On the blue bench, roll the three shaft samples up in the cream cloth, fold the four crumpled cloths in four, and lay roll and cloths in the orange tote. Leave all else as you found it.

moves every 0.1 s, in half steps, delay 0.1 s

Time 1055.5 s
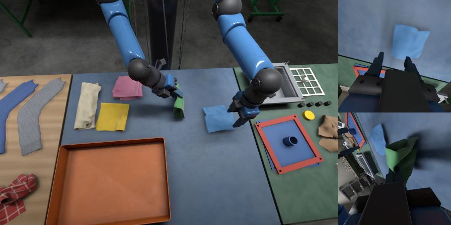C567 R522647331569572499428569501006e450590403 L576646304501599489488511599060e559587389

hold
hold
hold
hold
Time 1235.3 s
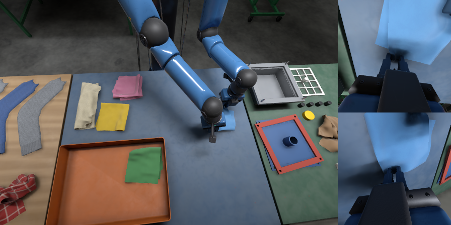C567 R565673300534594494594466508013e494594360 L581675334500600499400500493024e555629408

hold
hold
L501504502502500499504
hold
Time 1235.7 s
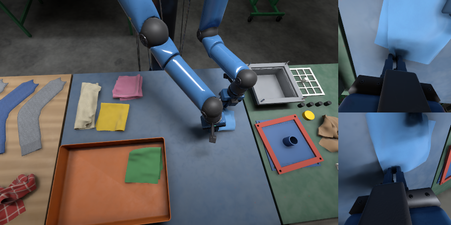C567 R565673300534594494594466508013e494594360 L581675334500600500400500493014e555629408

L503506501500500500497
hold
hold
hold
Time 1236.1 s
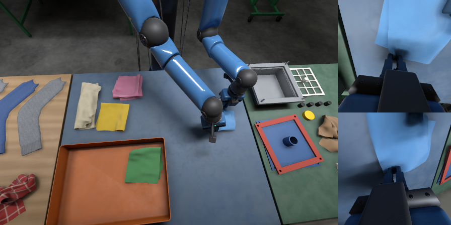C567 R565673300534594494594466508013e494594360 L581675334499600499400499493012e555629408

hold
hold
L501504502502498499494
L501504502502498499494
hold
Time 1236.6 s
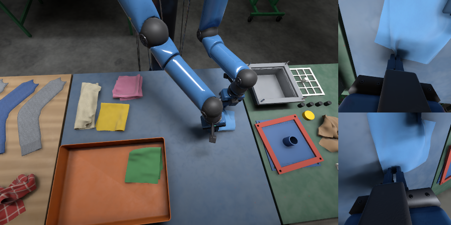C567 R565673300534594494594466508013e494594360 L581675334500600500400500493003e555629408

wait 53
L498502501
L497500499500502500500
L497494499
L495488498497500499500
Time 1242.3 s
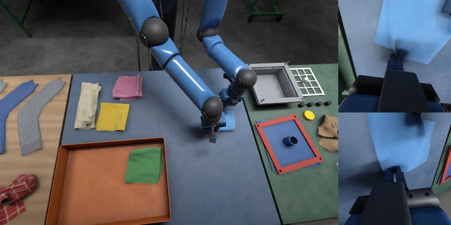C567 R565673300534594494594466508013e494594360 L580675334500600500400500493003e555629408

L492482497496502500500
L492478497496502500500
L496476495496502500500
L497478493496504501500
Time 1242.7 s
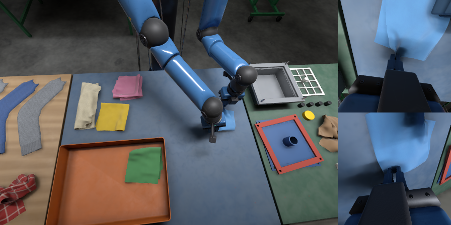C567 R565673300534594494594466508013e494594360 L579671333500600496400500494003e555629409

L499478492498504501500
L499478492497502499500
L499480492497502499500
L500484494498502501500
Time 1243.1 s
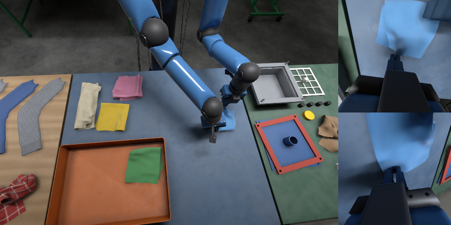C567 R565673300534594494594466508013e494594360 L579666331500600494400500497003e555629408

L500490496498502501500
L501494497
L501496497
hold
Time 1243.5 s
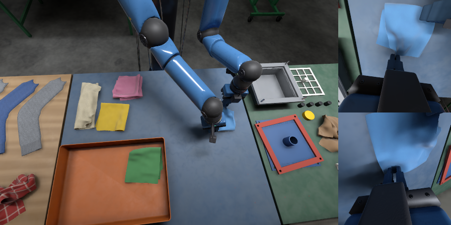C567 R565673300534594494594466508013e494594360 L579664330500600493400500498003e555629407

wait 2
L500498500
L502496499497502499500
L504492499497504499500
L506488498498504501500
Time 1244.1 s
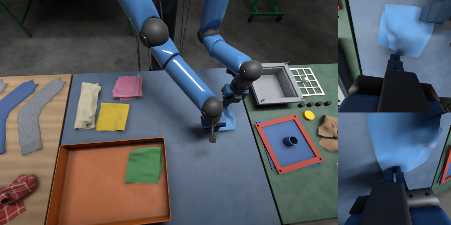C567 R565673300534594494594466508013e494594360 L579663330500600492400500499003e555629407

L509486494498506501500
L512490493497508499500
L514498492500510500500
L512508493502508499500
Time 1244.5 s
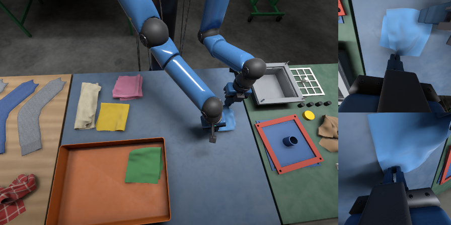C567 R565673300534594494594466508013e494594360 L581661329500600491400500503003e556629406

L513514495502508499500
L511516496503508501500
L509516496504506500500
L509518496504506499500
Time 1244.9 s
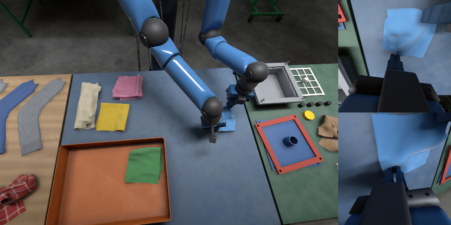C567 R565673300534594494594466508013e494594360 L584664328499600493401500510003e557629403

L509518496502506499500
L507518497502504499500
L506516498502504499500
L504512499502504499500
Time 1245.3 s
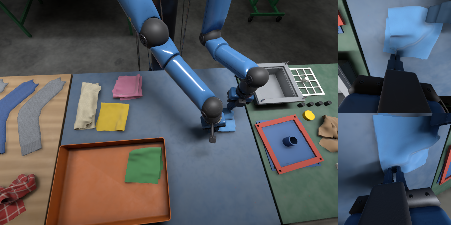C567 R565673300534594494594466508013e494594360 L585668327499600495401500513003e557629402

L502508499502502499500
L502506499
hold
hold
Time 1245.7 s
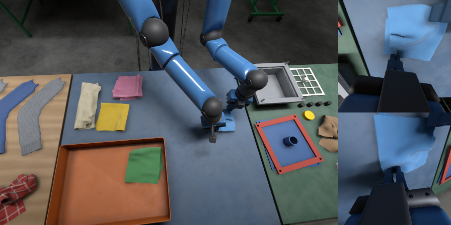C567 R565673300534594494594466508013e494594360 L586670327499600496401500515003e558628402

hold
L498504501502500499500
L499510503504500500500
L501512502
L503512501502500499510
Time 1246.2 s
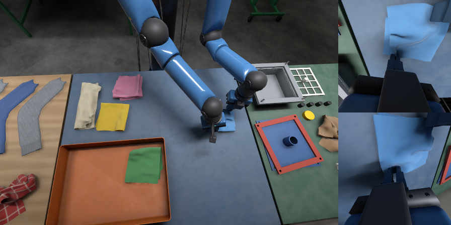C567 R565673300534594494594466508013e494594360 L586671327500600498401500515003e558628401

L504506500
L506502498500500500521
L510500498
L514498497500500500528
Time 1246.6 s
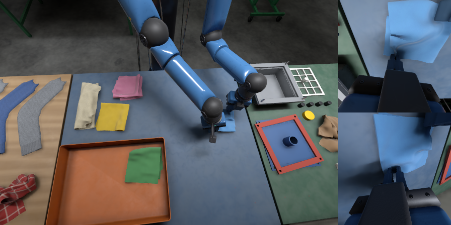C567 R565673300534594494594466508013e494594360 L587673327500600499401500515016e558628401

R500498500 L514496497
R500494500500500500503 L512494497500500500508
R500486500 L506488500
R500480500500500500506 L503480501
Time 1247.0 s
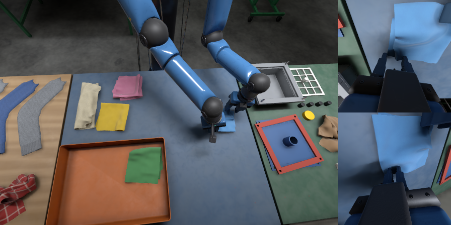C567 R565673300534594494594466508015e493595361 L590672326500600499401500515044e559628399

R500480500501500502500 L498478501497500499500
R498480501501500504508 L494476500494498500504
R498472501501502508500 L486466501492496501500
R498464501503504512506 L478456500489494500500
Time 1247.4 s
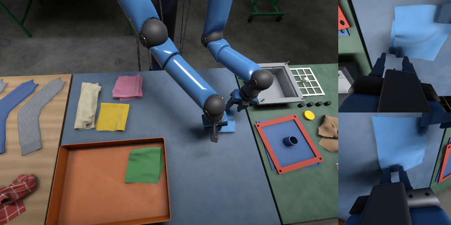C567 R565669300533594495594468508027e493595361 L589668326500600496401500515048e559628400

R499462503503504514500 L467458498489494500500
R499464503503502514506 L457466496489494500500
R497466503504502516500 L453472495491494499500
R497466503505504513504 L450474494493494499500
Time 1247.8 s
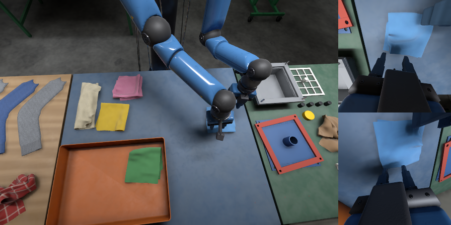C567 R564661301524597496597477505039e496592360 L583659326500599488401501510048e557629403

R495470504505504513500 L450476494492494497500
R495472504505504513505 L450476494490494497503
R497470503503504514500 L450474494491494499500
R498472505503504514500 L453476495493494499500
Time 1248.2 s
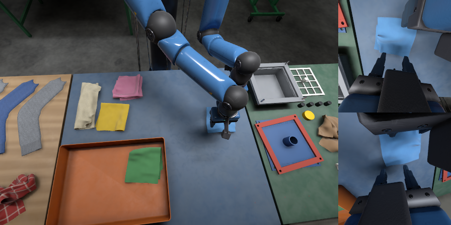C567 R563654301514599499599486501048e500586358 L572653325503598482400504505048e555629406

R497478503504504511500 L464482497495496498500
R496484501503502507500 L475488497496498500500
R498492501
R500498500500500500503 L496498500
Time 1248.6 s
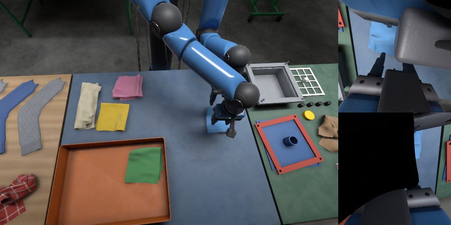C567 R563649302505600501600495499048e503579357 L564649324505597478400506502051e554629407

hold
hold
hold
hold
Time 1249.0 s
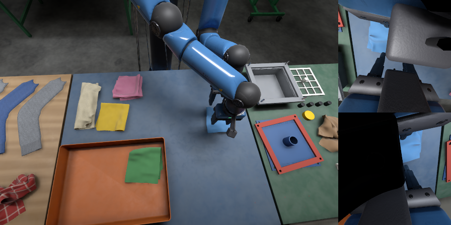C567 R563649302505600501600495499051e503579357 L563649324505597477400505502051e554629408

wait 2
R500502500 L500504500
R500514500e502512499 L500516500e500516500
R500530500e502532499 L500530500e499534498
R499546503e502540499 L500544500e500544500
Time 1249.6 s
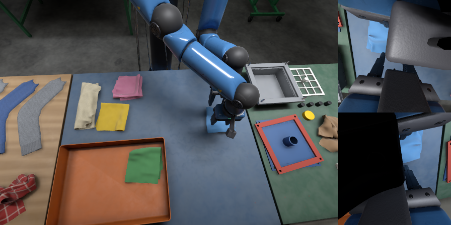C567 R563652302505600501600495499051e503580357 L563652324505597477400505502051e554630408

R500550500e504534499 L500550500e500542504
R500546500e502534499 L500546500e500540504
R500538500e500538500 L500538500e500538500
R500536500e502536499 L500536500e500538500
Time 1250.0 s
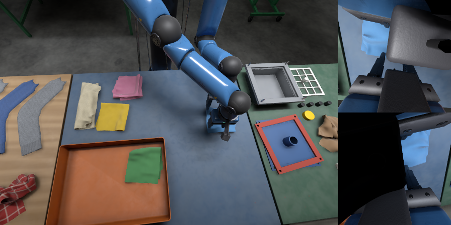C567 R563662302505600502600495499051e504588356 L563662324505597477400505502051e554639408

R500536500e502536499 L500536500e500538500
R500534500e500540500 L500534500e499538498
R500524500e499546503 L500524500e501538493
Re499528503 Le500522494
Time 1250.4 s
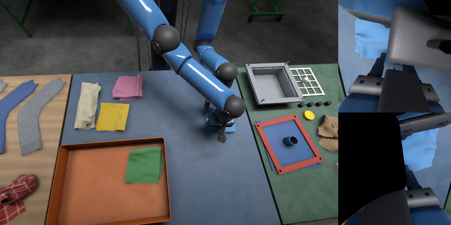C567 R563670302505600501600495499051e504597356 L563670324505597477400505502051e554647408

hold
hold
hold
hold
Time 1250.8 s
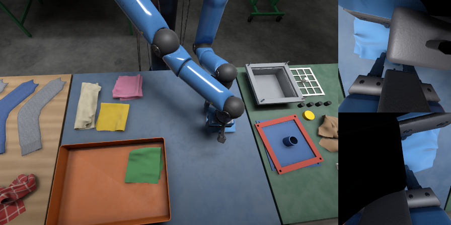C567 R563670302505600501600495499051e503600357 L563670324505597477400505502051e554650407

R500504500 L500504500
R500508500500502500500 L500508500
R498510501 L500510500502502499500
R498512501503502501500 L500512500502504499500
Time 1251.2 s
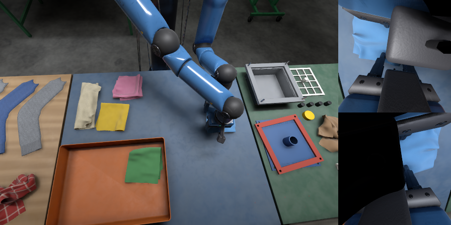C567 R563672302505600501600495498051e503600357 L563671324505597478400505502051e554650408

R497514499503504501500 L502514499
R499512498502504499497 L502514499501502502500
R500512500502502499509 L502510499503502501500
R498512501 L502508499502502499500
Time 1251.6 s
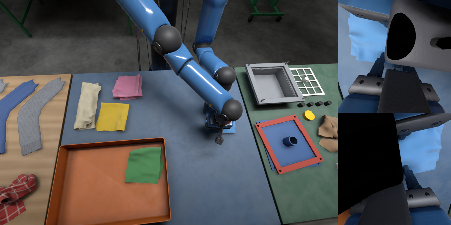C567 R563674302505600503600495496051e505595355 L563674323504598479400505504051e554650408

Re502496499
hold
hold
L500506500
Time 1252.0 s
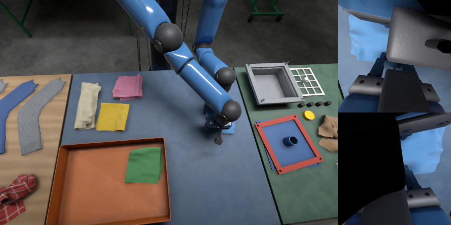C567 R563675302506600503600495495050e505593354 L564674323505598479400506505051e554651408

hold
hold
R500502500e502494499
R500504500500500500491e504488499 L500504500501500502493
R498504501500500500490e502498499
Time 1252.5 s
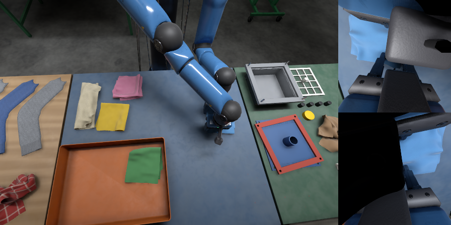C567 R563675302506600503600494495050e506592354 L563674323505598479400506505051e554651408

Re498510501
R498502501501500502495
R500502500501500502504e499502503
R500502500e497506503
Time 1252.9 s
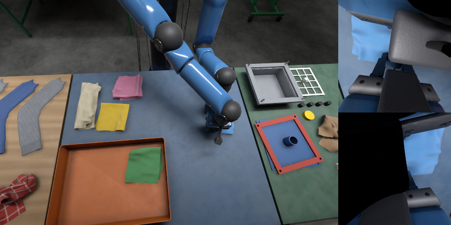C567 R562675302505600503600495495040e506592354 L564674323504598479400506505044e554650408

Re499502503
Re499500503
R500502500500500500490e497504503 L498506501500500500490
R498502501500500500490e495510504 L498506501500500500490
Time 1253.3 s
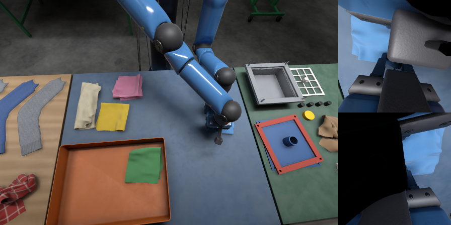C567 R562675302505600503600495495044e506592354 L564674323505598479400506505044e554651408

R498502501500500500490e495512504 L498506501501500502490
hold
hold
R499502498500500500504 L498506501501500502503
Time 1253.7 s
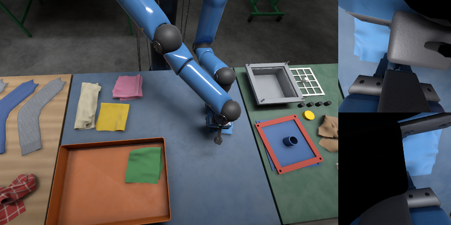C567 R562675302506600503600494495034e505594354 L564674323505598479400506505035e554650408

R497502499500500500496 L498506501501500502496
hold
hold
L500506500501500502492
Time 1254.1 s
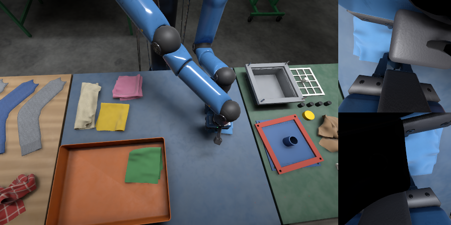C567 R562675302506600503600494495036e504596355 L563674323505598479400506505038e554650408

hold
L498506501
R499504498501500502494 L498506501501500502496
Re504488499
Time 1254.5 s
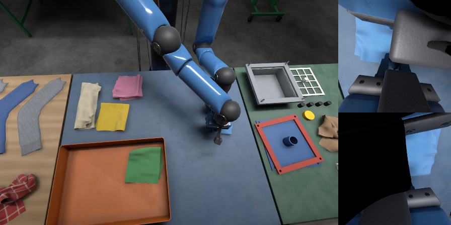C567 R562675302506600503600494495026e504596355 L563674323505598479400506505027e554650408

R498504501e496510506
Re492522507
hold
hold
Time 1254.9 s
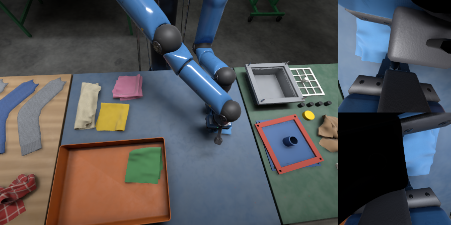C567 R562675302506600503600494495025e505594354 L563674323504598479400506505027e554651408

R498504501498500501493 L500506500500500500492
hold
hold
R499504498501500502504
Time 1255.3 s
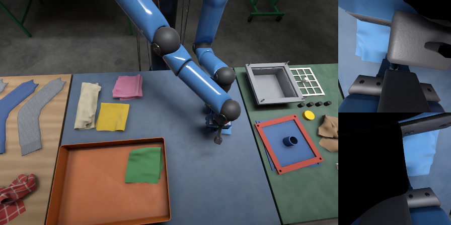C567 R562675302506600503600494495020e504597355 L563674323505598478400506505019e554651408

R499504498501500502510
R497506499
R497504499500500500496
hold
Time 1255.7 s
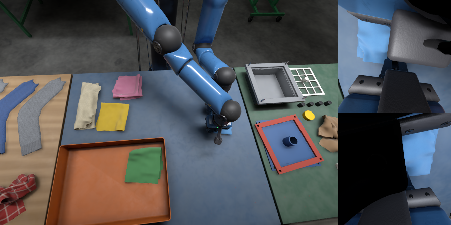C567 R562675302505600503600495495030e505595354 L563674323505598478400506505019e554651408

L498506501501500502503
hold
R500504500501500502490 L500506500501500502495
R500504500501500502490
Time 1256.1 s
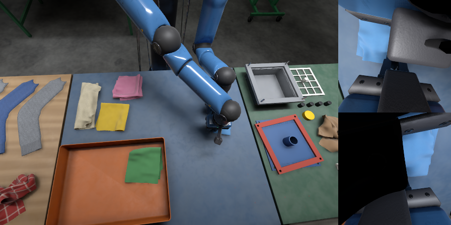C567 R562675302506600503600494495015e504596355 L563674323504598478400506505022e554651408

hold
hold
R497504499500500500503 L500506500500498500490
hold
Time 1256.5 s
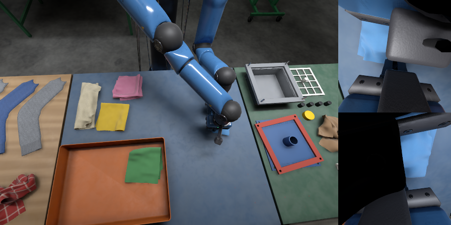C567 R562675302505600503600495495012e505592354 L563674323504598478400506505015e554651408

R498504501500500500494 L500506500501500502493
R500504500498500501494 L501508502503500501493
R500504500498500501494 L501508502502500499493
R500504500500500500492 L500506500500500500493
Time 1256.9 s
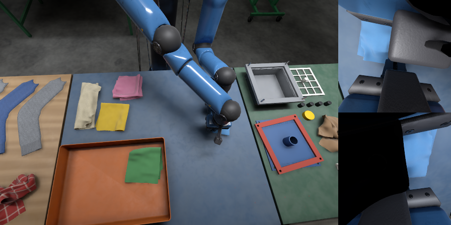C567 R562675302506600503600495495015e505595355 L563674323504598479400506505013e554651408

R499504498500500500493 L500506500501500502494
hold
hold
hold
hold
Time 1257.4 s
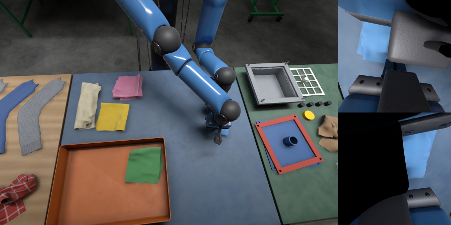C567 R562675302506600503600494495007e504596355 L563674323504598479400505505013e554651408

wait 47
R501498497500502500500 L502502499499500498500
R499490496 L501498497
R498484494497502497500 L499490498499502498500
R496480495496504495500 L499480496499504496500
R491476495498508494500 L496474495497506493500
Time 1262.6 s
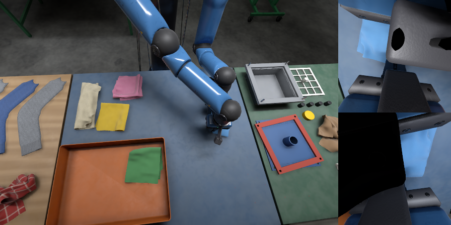C567 R562673301507600502600494494007e503601356 L563673323505598478400506506012e554651408

R489472494497510493500 L495474493497510493500
R486474493497512493500 L496476491497512493500
R485478489497514493500 L495478487496512491500
R484480487496514491500 L496480484496514491500
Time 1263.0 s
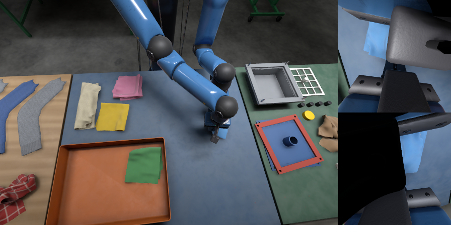C567 R560668300512599499598488487007e498609358 L562668321508597476402511513012e554650405

R482482488496514491500 L496480484496516491500
R483480490499516492500 L494480485498516490500
R483480490499516492500 L493480488498516490500
R482482488497516493500 L493482488497516493500
